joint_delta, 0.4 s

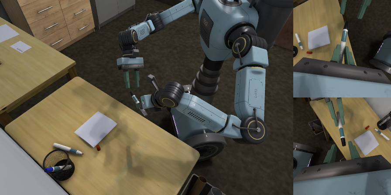R joints 66 -5 -60 69 76 -68 122, 481 199 148, 1 70 -71, 88 33 34, 38. L joints 20 61 -12 117 -103 71 -45, 456 301 126, 47 -44 -76, -88 -33 -35, 14. Torso joints 188. Camera 521 825 802, -11 -64 -76, -99 15 2

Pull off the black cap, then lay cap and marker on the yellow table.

R492462494439491528470500 L500500500500500500500486
